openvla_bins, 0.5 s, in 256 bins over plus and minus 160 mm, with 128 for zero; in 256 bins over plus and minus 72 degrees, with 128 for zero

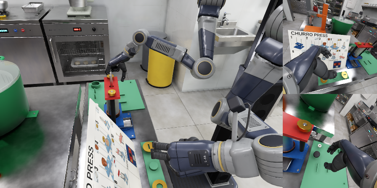R -122 -76 903, -4 86 51, -100 -8 6, 38, tips 14 20 125, 24 72 125, 7 73 126, -10 41 66, -21 39 60. L 76 135 487, -23 11 97, 96 -13 24, 59, tips 15 -9 124, 23 -84 125, 6 -84 125, -10 -41 66, -21 -39 60. Base. Camera 643, 4 -81 -59

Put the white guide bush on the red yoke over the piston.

63 168 144 126 99 109 101 128 128 128 128 128 128 128 128 128 128 128 128 128 128 128 128 128 128 128 128 128 157 128 128 128 128 128 128 128 128 128 128 128 128 128 128 128 128 128 128
